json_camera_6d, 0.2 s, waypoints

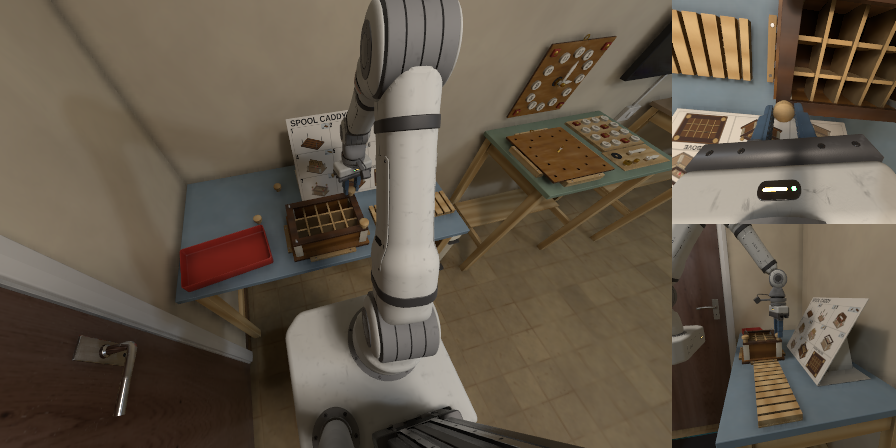R 51 -119 833, 0 57 82, -90 36 -24, 28. Base. Camera 738, 0 -56 -83
{"arm": {"position": [0.051, -0.119, 0.833], "rotation": [0.431, 0.739, -0.518, -0.903, 0.355, -0.243], "gripper": 0.028}, "base": [0.000, 0.000, 0.000]}

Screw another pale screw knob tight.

{"arm": {"position": [0.051, -0.119, 0.833], "rotation": [0.477, 0.719, -0.505, -0.879, 0.394, -0.269], "gripper": 0.036}, "base": [0.000, 0.000, 0.000]}
